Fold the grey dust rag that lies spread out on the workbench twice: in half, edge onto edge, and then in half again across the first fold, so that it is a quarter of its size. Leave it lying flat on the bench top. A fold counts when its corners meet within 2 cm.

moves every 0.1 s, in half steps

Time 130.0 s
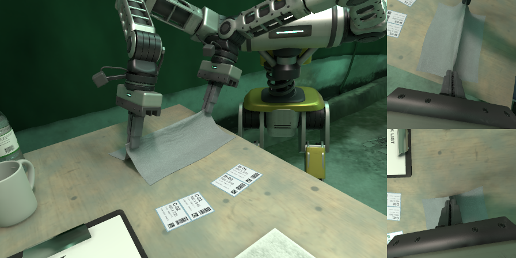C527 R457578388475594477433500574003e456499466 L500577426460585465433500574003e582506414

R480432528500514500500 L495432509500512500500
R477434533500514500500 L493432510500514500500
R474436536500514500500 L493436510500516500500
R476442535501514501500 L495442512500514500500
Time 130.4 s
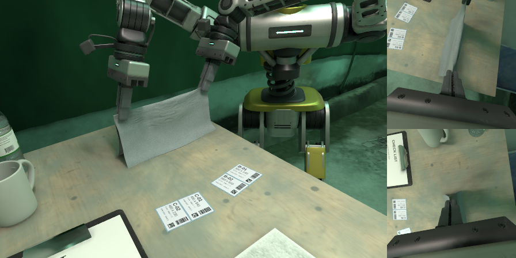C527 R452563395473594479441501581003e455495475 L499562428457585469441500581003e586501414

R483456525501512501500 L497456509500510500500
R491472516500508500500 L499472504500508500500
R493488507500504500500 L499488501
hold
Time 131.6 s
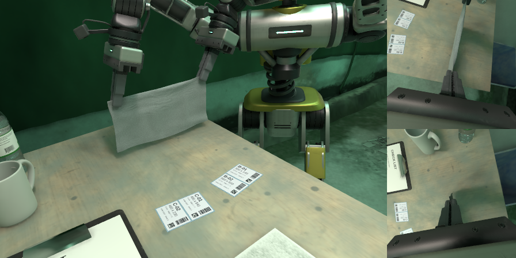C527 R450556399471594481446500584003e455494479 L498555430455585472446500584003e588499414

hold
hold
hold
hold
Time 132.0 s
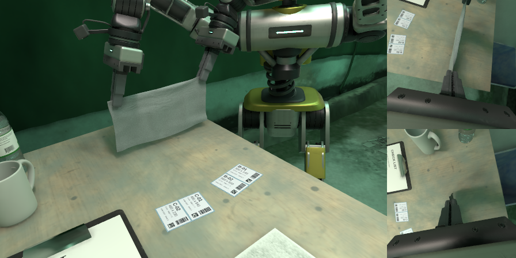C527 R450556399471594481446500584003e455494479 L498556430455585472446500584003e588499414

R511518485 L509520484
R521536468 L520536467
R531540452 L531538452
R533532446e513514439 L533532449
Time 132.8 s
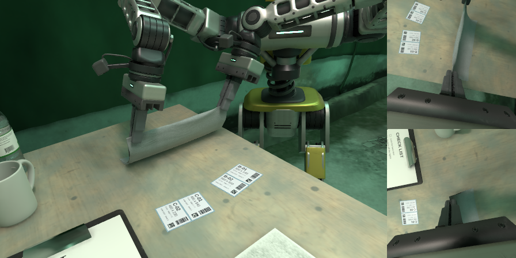C527 R462572379471594482446500584003e460500458 L511571410455585472446500584003e601507404

R528558455 L528558455
R527558459 L525560458
R523552464e517532456 L524552465
R519542471e506540467 L522540471
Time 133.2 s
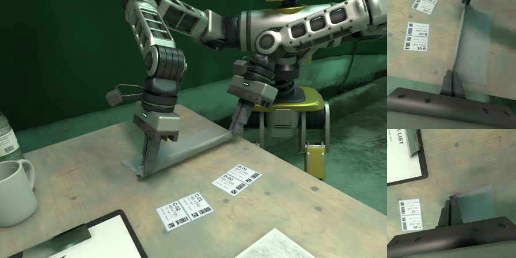C527 R468584371471594482446500584003e465506446 L516583402455585472446499584003e607514399

R512526481e499534480 L513526480
R507514487500500500512e498522490 L507516487499500499512
Re498510496 L503504494
R501498499500500500520 L501498499500500500523
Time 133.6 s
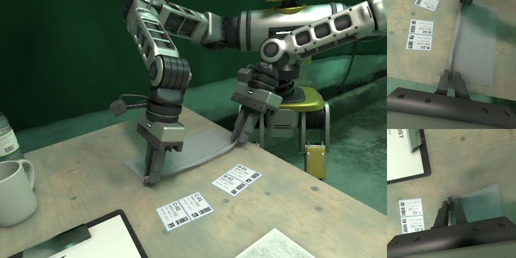C527 R469587368471594482446500584027e465511443 L518586399455585471446500584028e608516398

L500496500
R500496500 L500496500
hold
hold
hold
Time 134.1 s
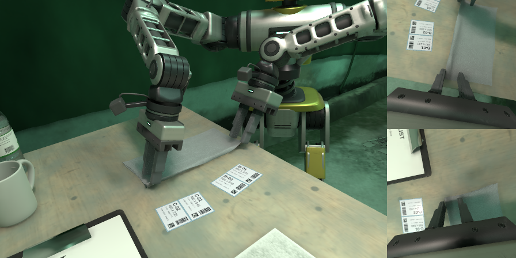C527 R469586368471594482446500584030e465511443 L518586399455585471446500584030e609516398

R502480504499502499504 L503478503500500500504
R502462507499508499507 L507458504500500500509
R505462513498516496500 L519456504
R509476517500524494503 L528466502501500499504
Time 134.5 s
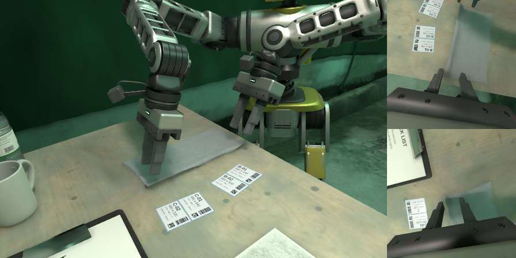C527 R470580370472594483452501587037e465508445 L520579400455585471446500584039e612512399

R512486519500532492500 L535470500
R515490522498536490503 L541474500500500500505
R515492522497536492500 L543476501
R514494524498536493500e496496507 L543476501500500500505e544480508
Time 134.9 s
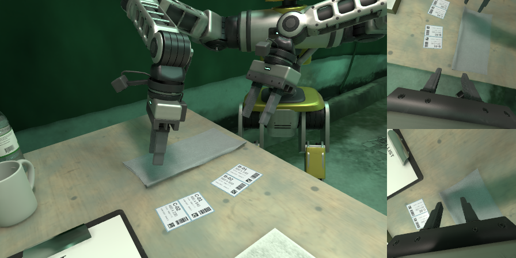C527 R473578374474596488476505597043e465505447 L528573400455585471446500584048e621508400

R514494524500536492500 L543476501
R515492522498536490505 L543476501500500500504
R515492522498536490500 L543476501
R515494522498536490506 L541476500500500500504
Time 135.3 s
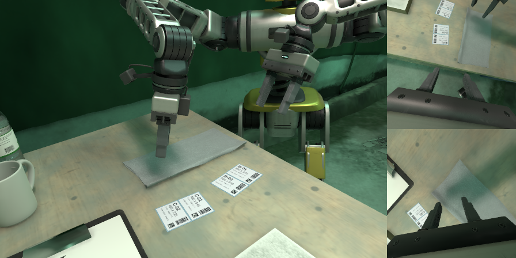C527 R475576379477597493500507600048e465504448 L537568400455585472446500584057e631505401

R514496521497536492500 L540480499
R515498522498536493508 L538482500
R515500522500536492500 L534486499
R516502521498536490509 L532488497501500499503
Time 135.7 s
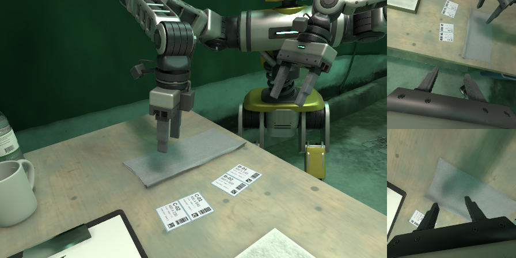C527 R479575384482598498527507596062e464502450 L545564400455585472446500584061e641505404

R516506521498536490500 L531490496
R515506522498536490509e489504509 L530490497
R515506522498536490500e488502513 L530490497
R515506519497536492509e491500513 L530490497499500499504
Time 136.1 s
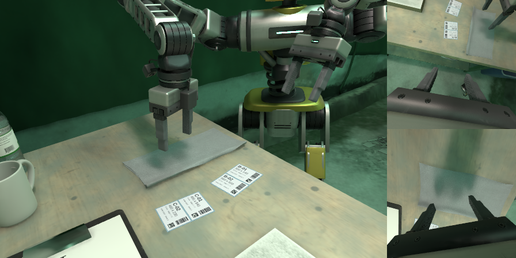C527 R482577389490600500556505583080e462502453 L553561400455585472447500584064e648505406

R516504521498536493500e491500513 L530490497
R516504521500536492509e491498513 L531490499
R515504519498534490500 L530490497
R513506518497532492500 L527492498
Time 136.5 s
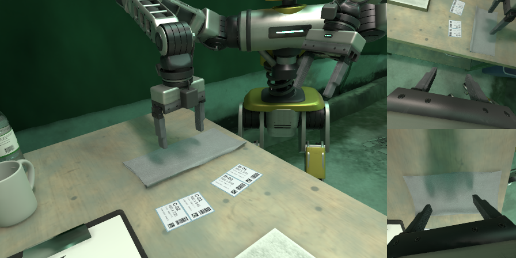C527 R486578393497600501576502564098e460502456 L559559399456585472446500584068e656506409

R510504512498524493500 L520494499
R506502508500516497500 L511496500
L504498498
R501500501500502500503
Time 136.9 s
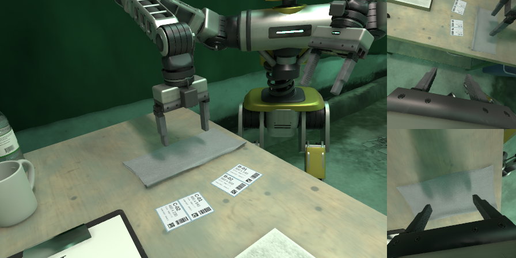C527 R487578395500600500584500554098e459501458 L562558399456585472447500585068e659507410

L501500499
hold
hold
hold
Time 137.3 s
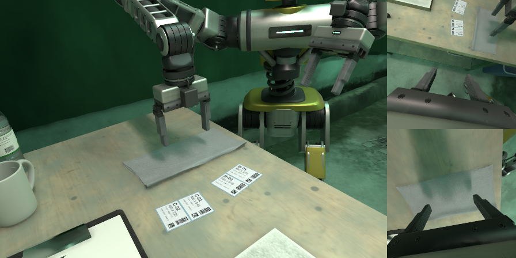C527 R488578395500600500584500553101e459501458 L563558399456585472446500584068e659507410

R493520493500502500500
R488538486500504500500
R490544488
R495538493
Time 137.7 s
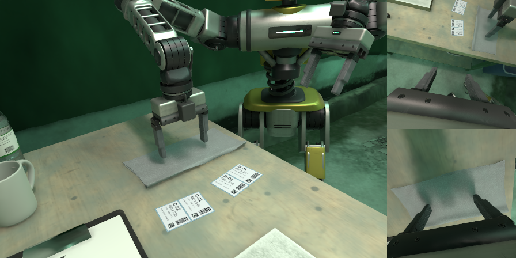C527 R486586393500600500585500552101e459504455 L562558399456585472446500584068e659507410

R497528497
R500518500500498500500
R500510506500486500500
R502504513500470500500
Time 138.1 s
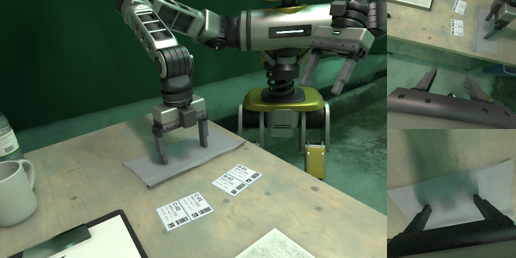C527 R486589393500600500583500556101e459505454 L563558399456585472446500584068e659507410

R502504515500462500497
R502504515500462500500
R499502516500462500500e488510513
R499504516500462500500e488510513
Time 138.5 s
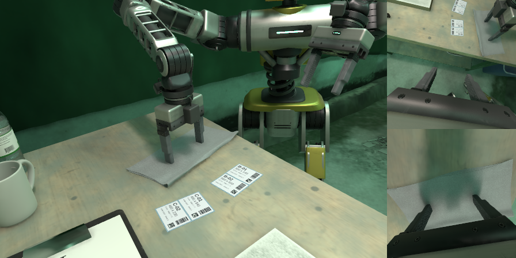C527 R486589396500600500565500576098e457506457 L563558399456585472446500584068e659507410

R501504517501462501500e490508510
R501502517501462501500
R502504515500462500503
R502504515500462500500
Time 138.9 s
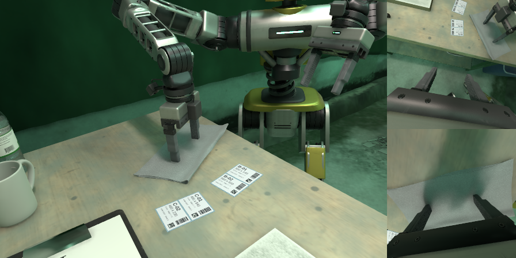C527 R486589400500600500538500592101e455508459 L563558399456585472446500584068e659507410

R502504515500460500500
R499502516500460500497
R499504516500462500500
R502504515500462500500
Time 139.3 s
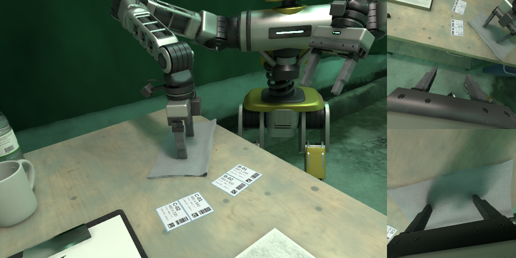C527 R487589403501600500511500599098e453508461 L563558399456585472446500584068e659507410

R502504515501462501503
R499504516501462501500 L493502502500500500495
R499502516500462500500e488512513 L459508511e457482485
R501504517500460500500 L423516521500500500490e414472472
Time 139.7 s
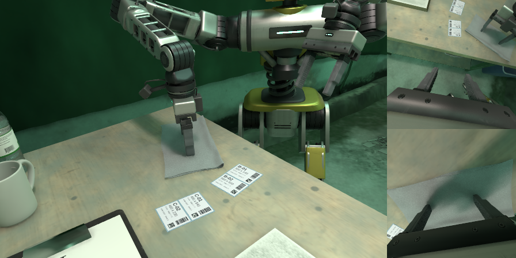C527 R487589406500600500482500598101e452510464 L557559400456585472446500584055e655505409

R501504517500462500500 L403522525e393476469
R502502515500462500500e502488507 L403524525501500501493e392486476
R501504514500464500500e503486508 L406522525
R501504514500466500500 L409522525
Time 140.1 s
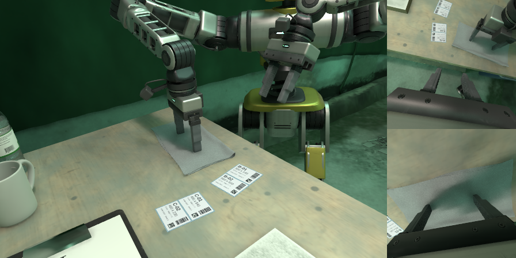C527 R487589408500600500459500591100e451509466 L538563405456585472446500584048e631502403

R500502511500474500500 L412522524
R497500506500484500490 L416524523
R492482500500492500500 L421524520
R484460494500496500490 L423526518
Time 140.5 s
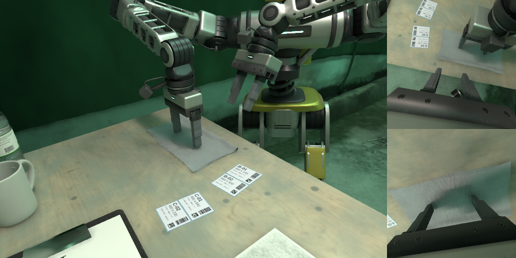C527 R486586410500600500447500585081e450509468 L518569411456585472446500584048e610504403

R471454484500498500465 L424526520
R461462480500500500465 L426526521
R464476483 L429524518
R474484490 L434522518
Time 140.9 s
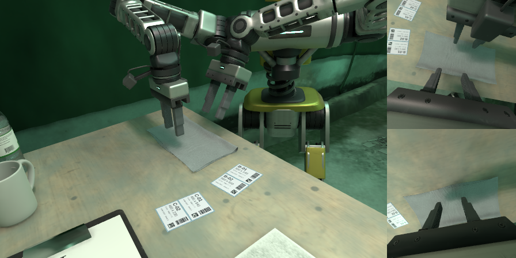C527 R479579406500600500447500585046e450507470 L502575415456585472446500584048e593508406

R487492493 L450518513
L468512508
R500500500 L486504503
L496500502
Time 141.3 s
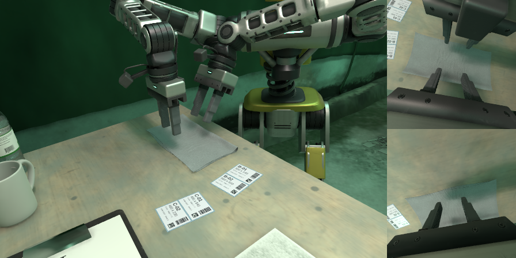C527 R478578405500600500447500585046e450507470 L496577417455585472446500584048e586511409

hold
hold
R496520502 L500520503
R494538503 L497538506
R494544503 L497544506
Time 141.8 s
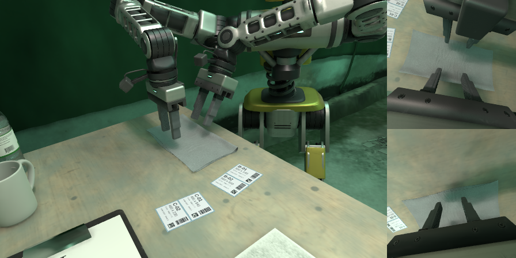C527 R478581406500600500447500585046e450509470 L495580417455585472447499585048e585513409

R497538500 L499538501
R499530499 L501530501e492506503
R500520500 L500520500e494502503
R500510500 L500508500499500499497
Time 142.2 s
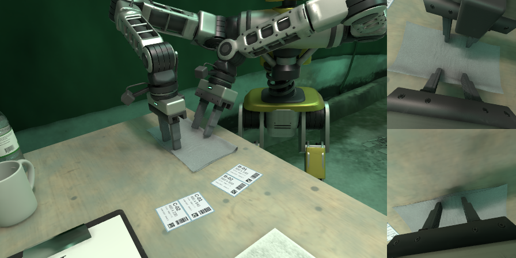C527 R477589406500600500447500585046e449510469 L495587418455585472447500585048e583515409

L500506500500500500508
hold
R499504501501500499500
hold
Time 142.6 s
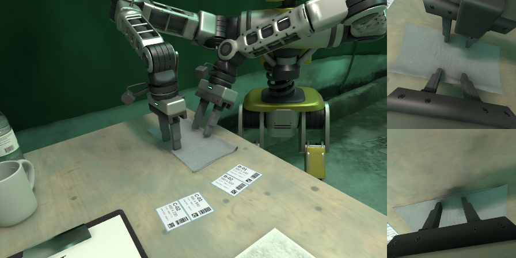C527 R477589406500600499447500585046e449510469 L495587418455584472447500585046e583515410

hold
R500506500500500500490 L500506500501500499490
R500508500500500500490 L500508500501500499490
R499508501501500499490 L500508500500500500490
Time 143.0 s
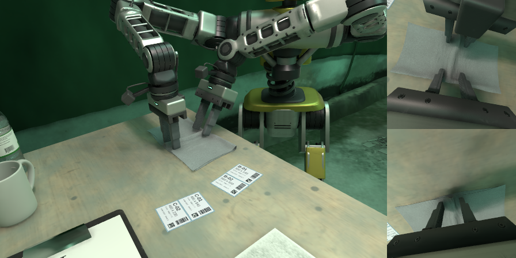C527 R477589406500600499447501585037e449510469 L495587418455585472447500585036e583515410

R499510501501500499490 L500510500500500500490
R499510501501500499490 L500512500501500499490
R499512501503500500490 L500512500501500499490
R499512501503500500491 L501514499500500497490
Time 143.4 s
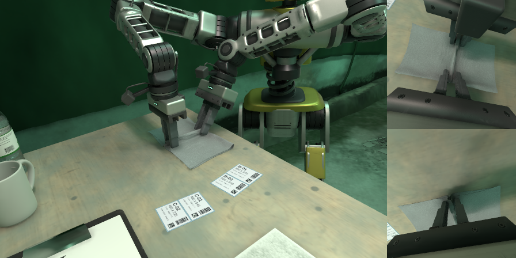C527 R477589406500600500447500585018e449510468 L495587418454584471446500584017e583515410

R499514501500500500491 L501514499501500496491
R499514501500500500495 L500516500503500497494
R499514501501500499495 L500516500501500499495
R499510501 L501512501
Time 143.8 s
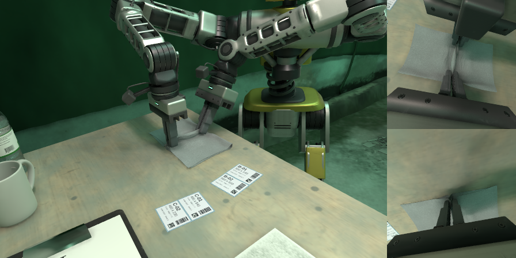C527 R477589406499600499446501584007e449510468 L495587417454584471446500584005e583515410

R497506503 L500508503
R499504501 L500504503
R499496501 L499498504504502498500
R495468506e496498513 L496470507510502504500
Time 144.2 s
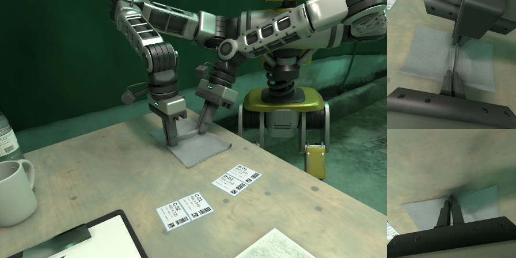C527 R477589406500600499446501584007e449510469 L495587417455584471446500584004e583515410

R492438512e494492527 L493440510516500509500
R489426520e493488537 L489430520520500511500
R483430528e492492541 L484436529522500512500
R476434538e489500550 L477442536520500513500
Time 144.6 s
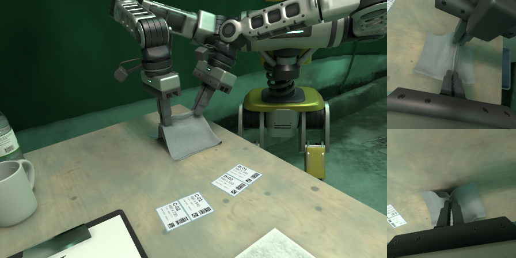C527 R474574410500600499446501584007e447509477 L493574422448584483447484584003e588512408

R470436544e488506554 L472446542520500513500
R471440546e488512551 L471448546520500513500
R473446543e490514543 L473454543519500512500
R479458532 L481466532514500508500
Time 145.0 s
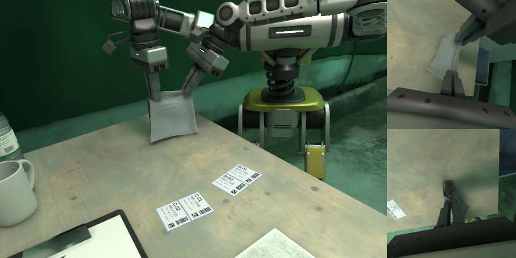C527 R469562419500600499446501584007e445511488 L487563430441580494449468580003e587512408

R485472522 L489478520510500504500
R492488509 L495490509506500503500
hold
R499500499
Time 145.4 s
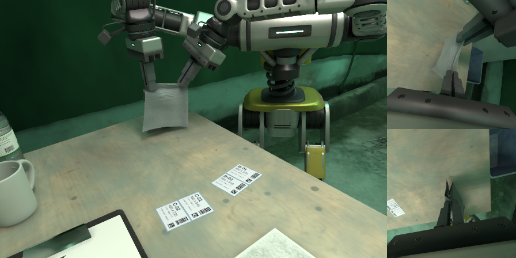C527 R467557423500600499446501584007e444512491 L485559434438578499451462578003e586512408

hold
hold
hold
hold
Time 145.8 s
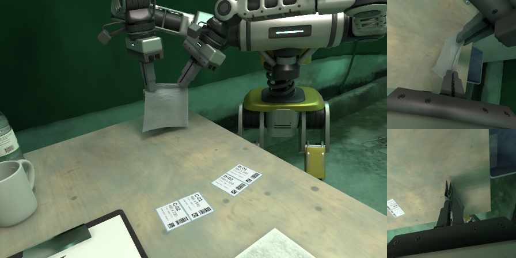C527 R467557423500600500446500584007e444512491 L485559434438578499451462578003e586512408

hold
hold
hold
hold
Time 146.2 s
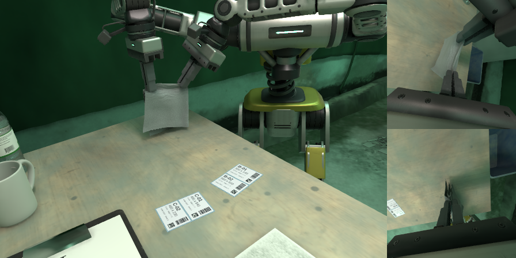C527 R467557423500600500446500584007e444512491 L485559434438578499451462578003e586512408

hold
hold
hold
hold
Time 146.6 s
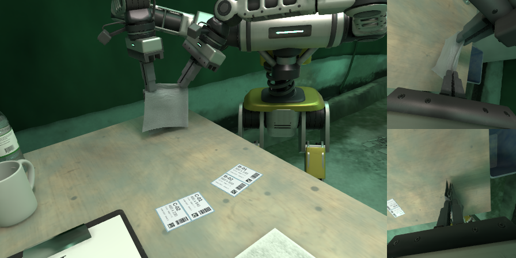C527 R467557423500600500446500584007e444512491 L485559434438578499451462578003e586512408

hold
L500500503
hold
hold
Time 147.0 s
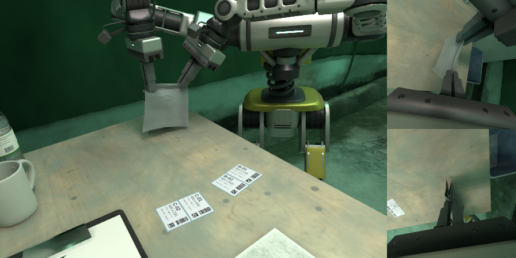C527 R467557423500600500446500584007e444512491 L485559434438578499451462578003e586512408

hold
hold
hold
hold
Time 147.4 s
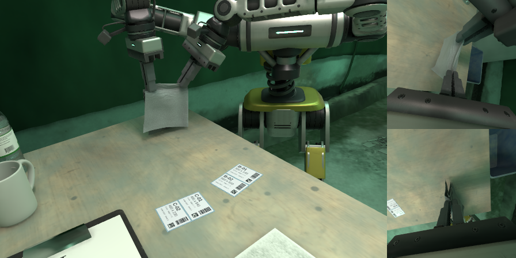C527 R467557423500600500446500584007e444512491 L485559434438578499451462578003e586512408

R508512486 L509514487507500504500
R517524472 L519526471512500508500
R524530462 L527526459512500508500
R525528458 L528518458509500505500
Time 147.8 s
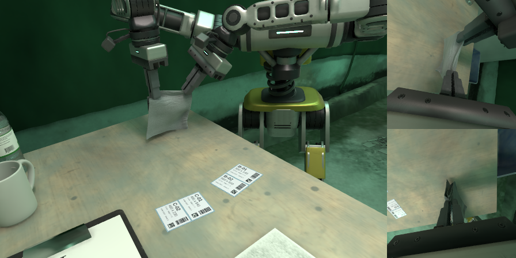C527 R469561419500600500446500584007e446509486 L487563430435576503452456576003e592517403

R528526455 L528514455
R529528451500500500500 L532514451
R531532449 L532518451
R532536451 L531524452
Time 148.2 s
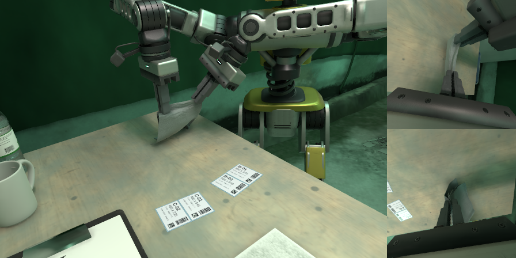C527 R476568407500600500446500584007e450505474 L495567418434575505453453575003e601521399

R528540455 L528532455
R525542458 L527540457
R523544464e515512454 L524544462
R520542470 L520544470
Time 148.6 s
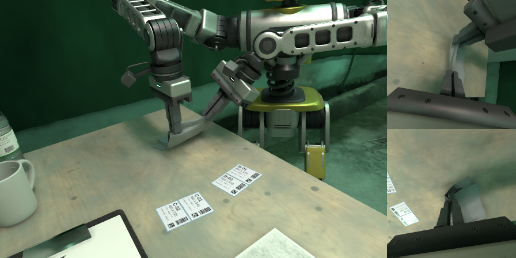C527 R482576399500600500446500584007e455505462 L500574410434575505453453575003e608528396

R515538475 L515542475
R511534480 L513536480
R508526486 L509528487
R505516491 L505518491
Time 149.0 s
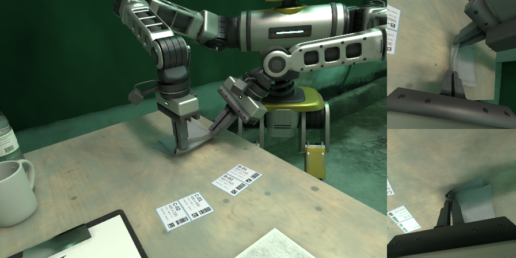C527 R485584393500600500446500584007e457507456 L503583405434575505453453575003e611533395

hold
R500502500 L501502499
R500500500
hold
hold
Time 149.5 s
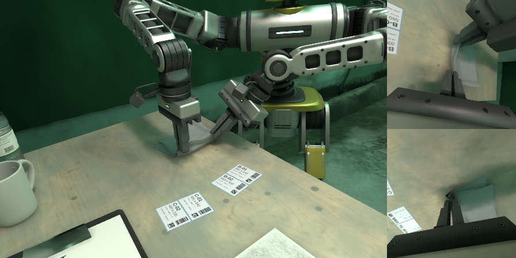C527 R485585393500600500446500584007e457507455 L504584404434575505453453575003e611533395

R503496494500492500500 L500496500500494500500
R507494487500486500500 L500494497500486500500
R509496484500482500500 L500496497501482499500
R509498484500482500500 L501498496501482499500
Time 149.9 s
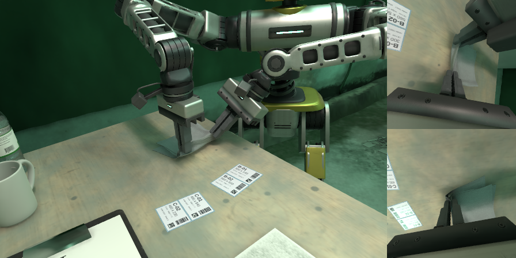C527 R487585390500600500438500578007e458507454 L504583403434575499445453569003e611531395

R508502486500482500500 L503502497500482500500
R508504488500484500500 L503504497500484500500e492486503
R507504490500488500500 L500504497500488500500
R504502493499492501500 L499502499500492500500
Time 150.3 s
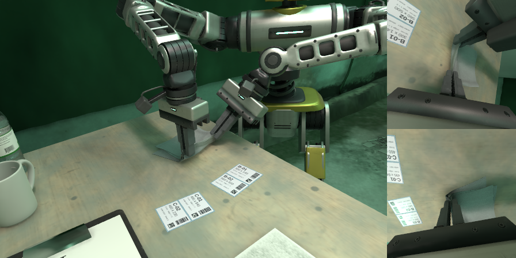C527 R488585388500600500430500571007e460508451 L504584403434575491438453563003e610529395

L500502500500496500500
hold
hold
R499484501 L500482500
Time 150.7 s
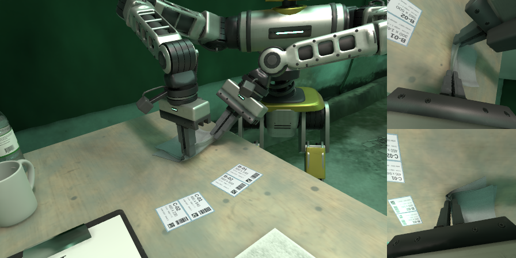C527 R488585388500600500429500571007e460508451 L504584403435575491437453562003e610529395

R499468501 L499466501
R497462503 L499462504
R496464502 L497464503
R497474500 L499474501
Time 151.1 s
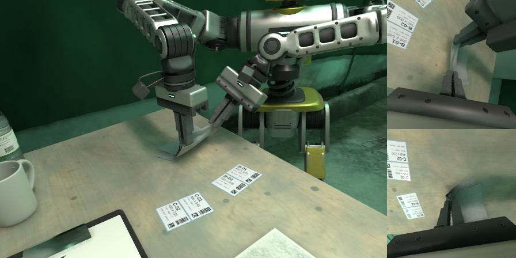C527 R488577388500600500429500571007e460505453 L503576403434575491437453562003e610525396

R500482500 L500482500
R500492500
L500498500
hold
hold
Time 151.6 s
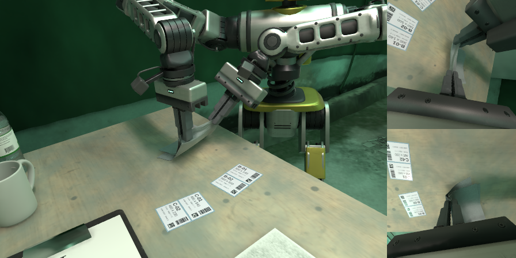C527 R488576388500600500429500571007e460504453 L503574403434575491437453562003e610524396

R506510484 L505510486
R512518470 L512518470
R513526463 L513526463
R512528467 L512528467
